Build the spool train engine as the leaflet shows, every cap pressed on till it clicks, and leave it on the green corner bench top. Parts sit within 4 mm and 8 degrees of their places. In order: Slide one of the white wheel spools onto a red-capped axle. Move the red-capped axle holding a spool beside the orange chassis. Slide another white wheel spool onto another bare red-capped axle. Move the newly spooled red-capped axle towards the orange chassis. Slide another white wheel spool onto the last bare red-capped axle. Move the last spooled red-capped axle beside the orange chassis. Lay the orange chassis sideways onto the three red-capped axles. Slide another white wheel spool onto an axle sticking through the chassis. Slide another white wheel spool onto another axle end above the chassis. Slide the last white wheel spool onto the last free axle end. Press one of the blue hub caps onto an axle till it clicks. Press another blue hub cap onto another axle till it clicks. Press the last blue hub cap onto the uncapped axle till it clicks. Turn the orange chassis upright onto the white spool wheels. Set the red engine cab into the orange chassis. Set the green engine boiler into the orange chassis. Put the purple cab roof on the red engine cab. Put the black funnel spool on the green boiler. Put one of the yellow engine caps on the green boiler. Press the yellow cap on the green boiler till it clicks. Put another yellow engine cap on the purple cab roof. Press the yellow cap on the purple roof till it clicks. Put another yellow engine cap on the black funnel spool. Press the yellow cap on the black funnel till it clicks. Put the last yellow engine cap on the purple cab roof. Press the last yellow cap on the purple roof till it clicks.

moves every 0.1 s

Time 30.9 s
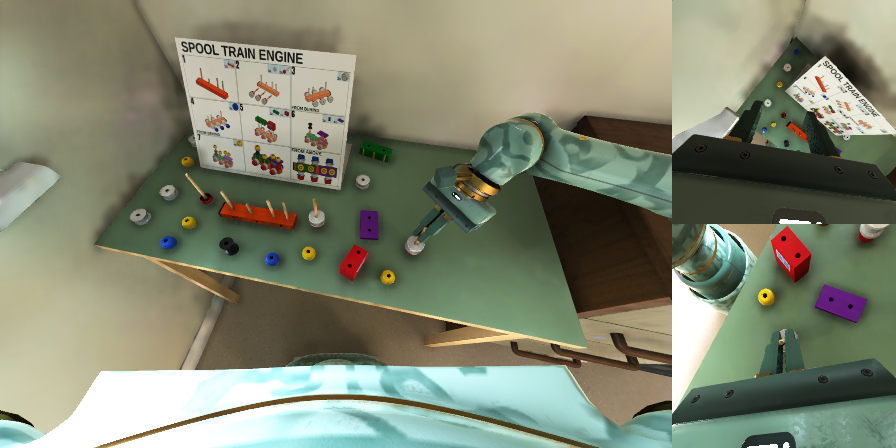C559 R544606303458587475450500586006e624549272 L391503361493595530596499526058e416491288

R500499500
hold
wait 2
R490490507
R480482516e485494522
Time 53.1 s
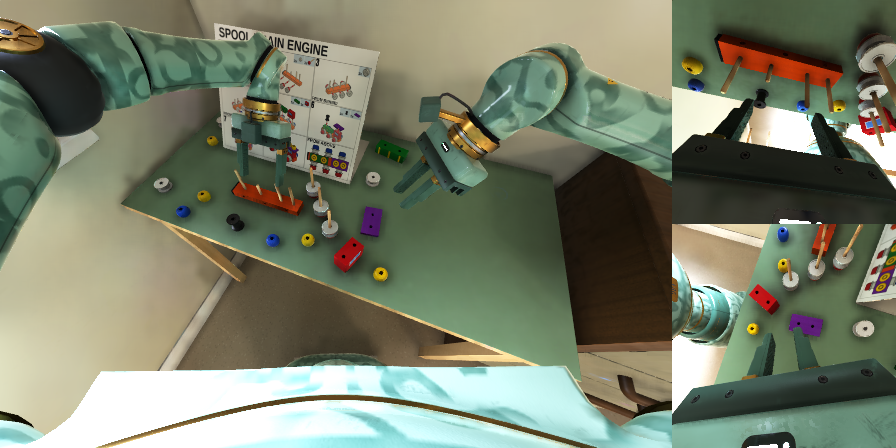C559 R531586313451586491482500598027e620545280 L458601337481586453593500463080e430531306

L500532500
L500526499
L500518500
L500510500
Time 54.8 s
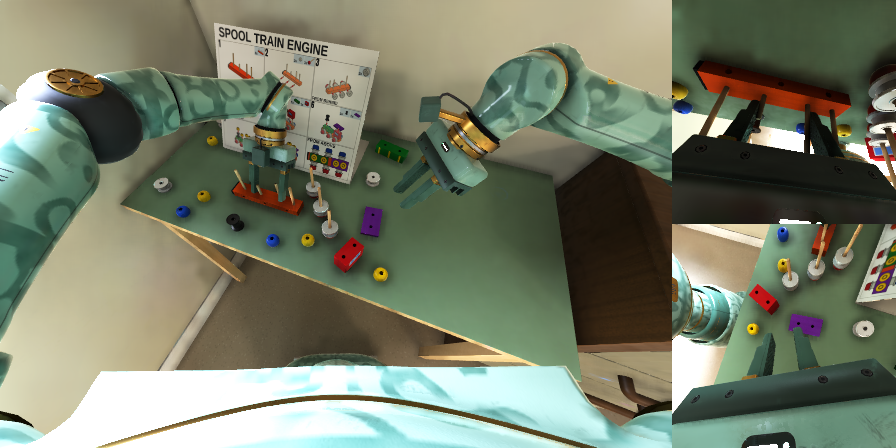C559 R531586313451586491482500598027e619545280 L458615337481586453593500462066e432539306

hold
hold
L500485500503502498500
L499472501507504497500
L500470502513507494500
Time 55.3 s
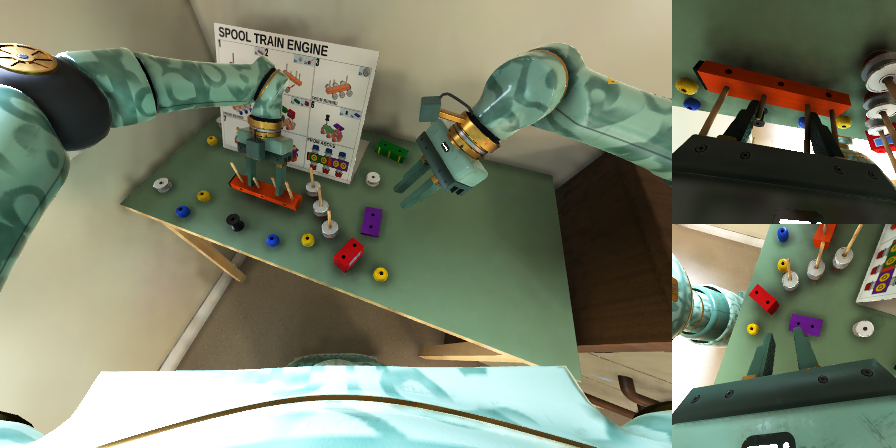C559 R531586313450586491482500598027e619545280 L458607337482590461591500458066e427534305

L502474503518511491500
L504474504520512489500
L506474502520512488500
L510476499519513487500
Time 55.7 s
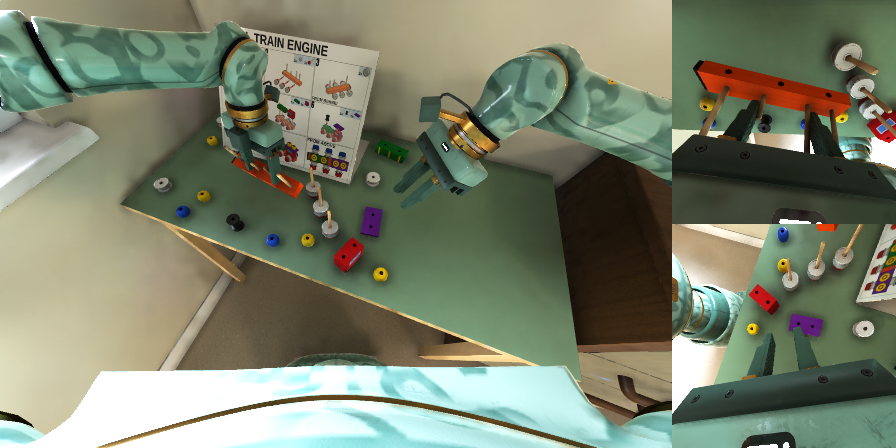C559 R531586313450586491482500598027e619545280 L460596339494600493582500442066e410525300

L514478496519513486500
L518481493518512485500
L521483491517512484500
L523487489516513483500
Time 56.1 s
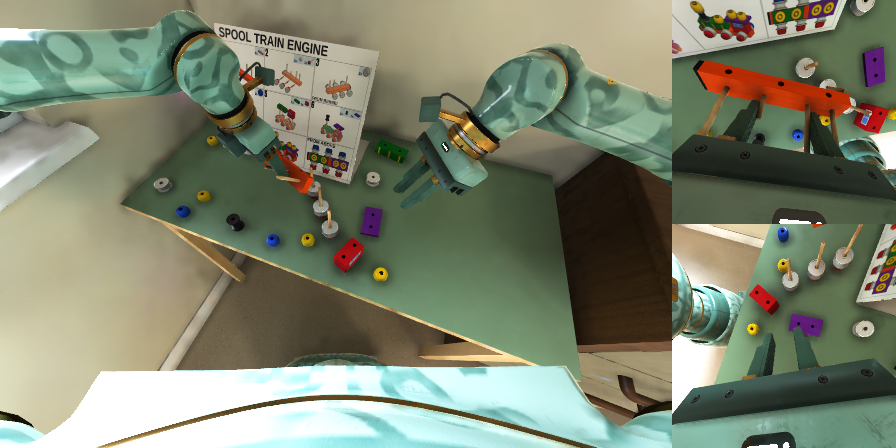C559 R531586313450586491482500598027e620545280 L469588336519596519569500428066e396526292

L524491488516513482500
L525494487515513481500
L526496485514513481500
L526497485513513480500
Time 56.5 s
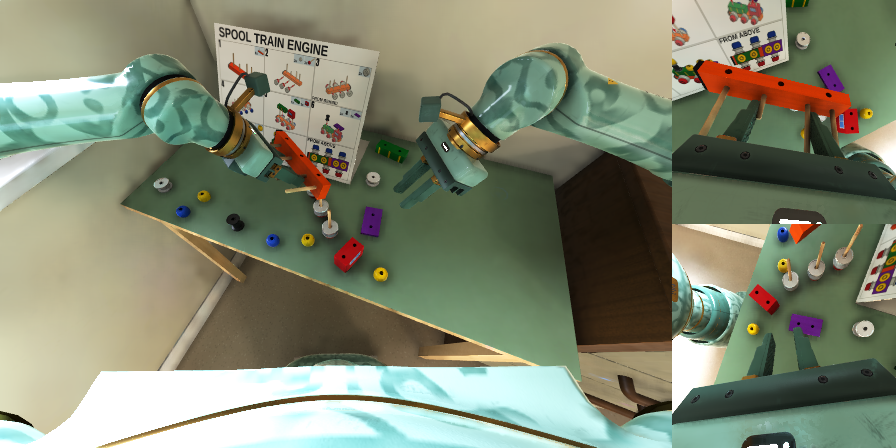C559 R531586313450586491482500598027e620545280 L480585330550581532553500416066e387534285

L526497485512513479500
L525497484510512480500
L523497485509511481500
L518498488507509484500
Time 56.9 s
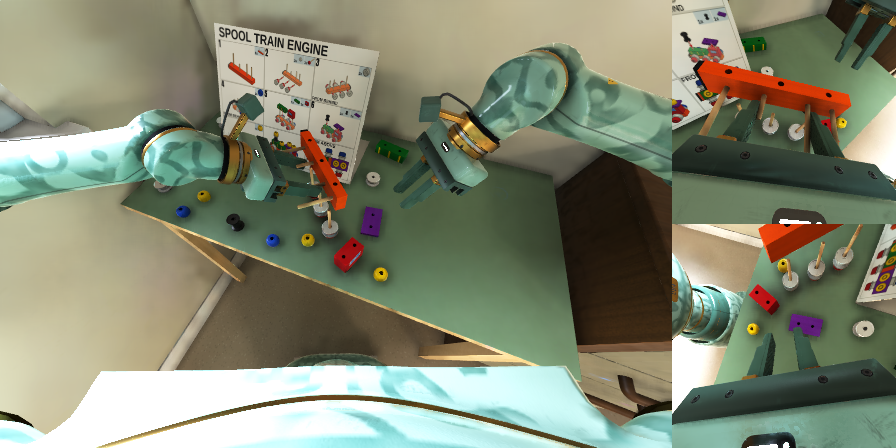C559 R531586313450586491482500598027e619545280 L490584323576557531538500408066e382545280

L512499491504506489500
L506500496502503494500
L502500498
hold
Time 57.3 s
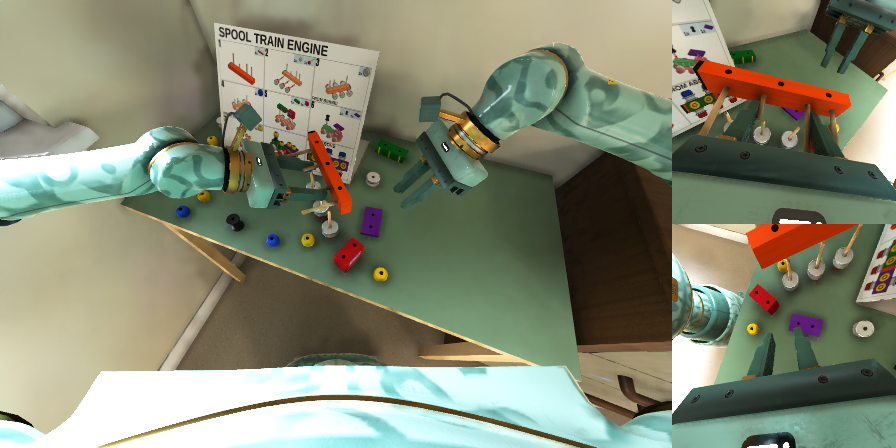C559 R531586313451586491482500598027e619545280 L493583321581550530534500406066e381549278

hold
L500500500
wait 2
L501500500
hold
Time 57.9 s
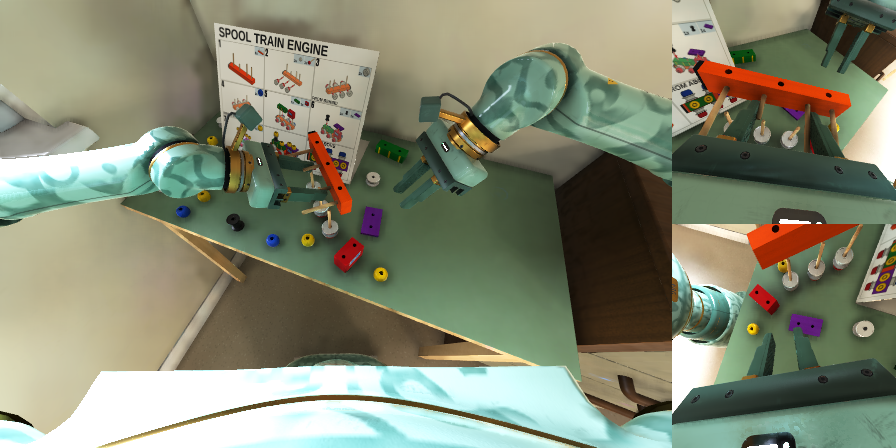C559 R531586313451586491482500598027e619545280 L493584322581550530534500406066e381549278

hold
hold
L489501502
L481504505501501500500
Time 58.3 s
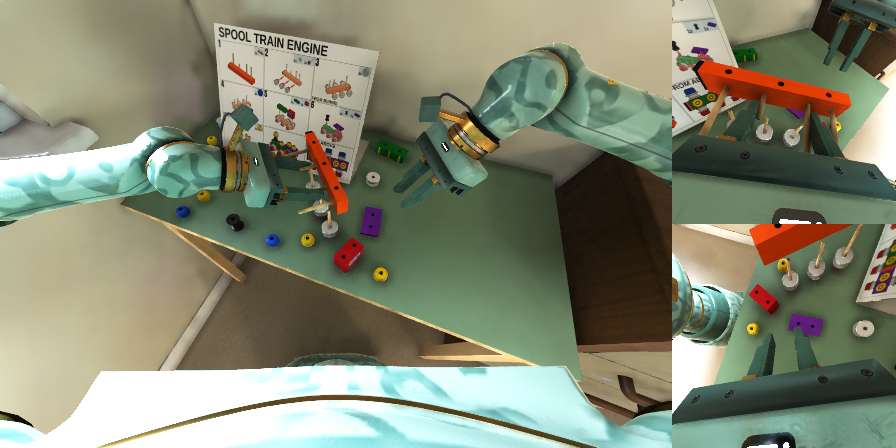C559 R531586313450586491482500598027e619545280 L490584322581550529534500406066e380549277

L485513504e493497492
L494521502
L499520500
L499514499
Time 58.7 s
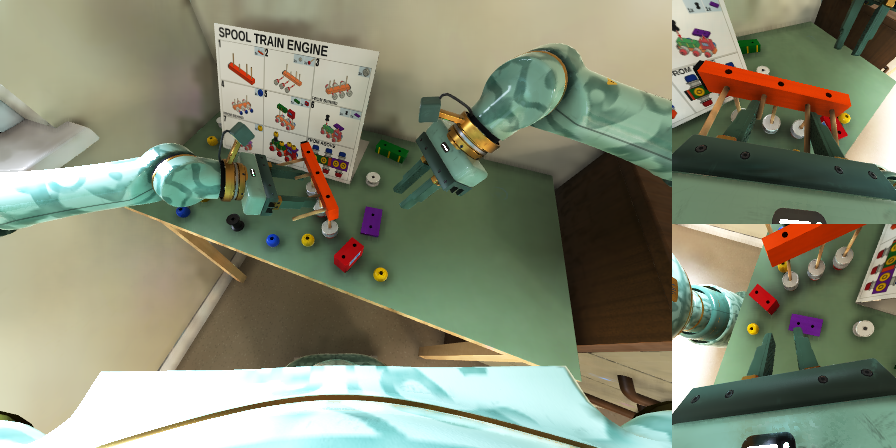C559 R531586313450586491482500598027e619545280 L487592323582550529534500406066e379550275

L499508499
L500505499
L501504500
L500504500
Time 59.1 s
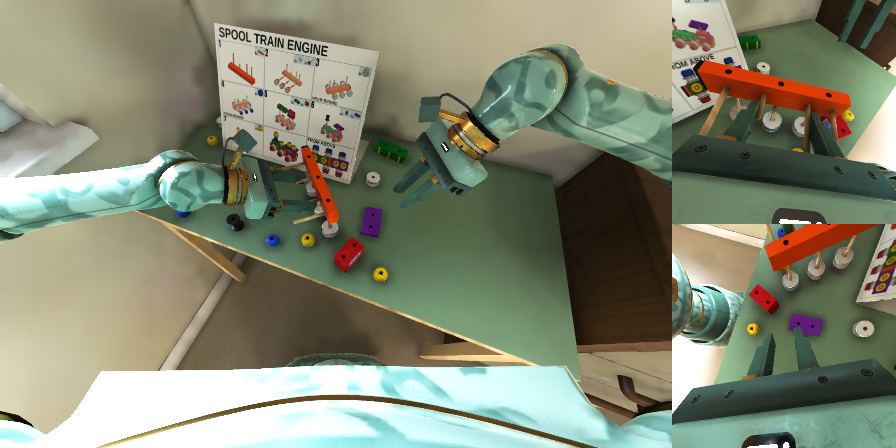C559 R531586313451586491482500598027e619545280 L487595323582550529534500406066e379551275

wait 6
L500499499
hold
hold
L500509499
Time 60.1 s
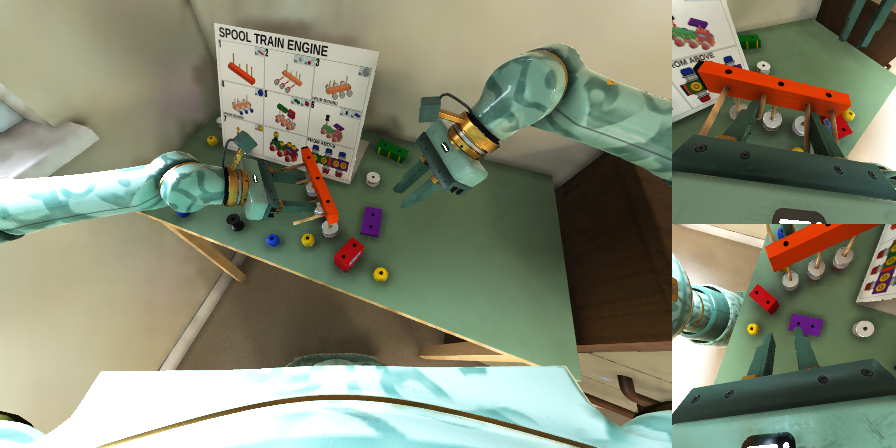C559 R531586313451586491482500598027e619545280 L487595323582550529534500406066e379552275

L500519499
L500524500
L499524500
L500520500e503507501
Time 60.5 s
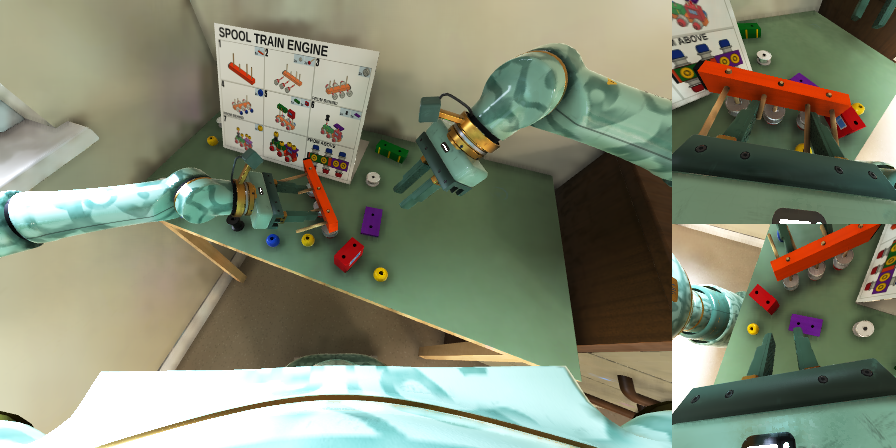C559 R531586313451586491482500598027e619545280 L487605323582550529534500406066e381556275

L500516499e503505502
L500510499e502503501
L499506500500500500512
hold
